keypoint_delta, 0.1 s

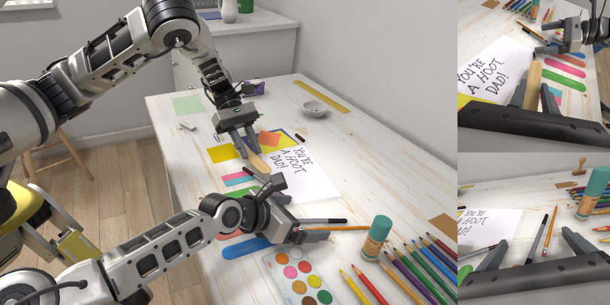R 153 468 423, 81 45 37, 45 -9 -89, 110. L 53 431 605, 39 62 -67, -86 -1 -51, 29. Camera 488, 0 58 81, 100 1 0

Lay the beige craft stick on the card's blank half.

R500502500499504502503500494 L542500476517500508505500509
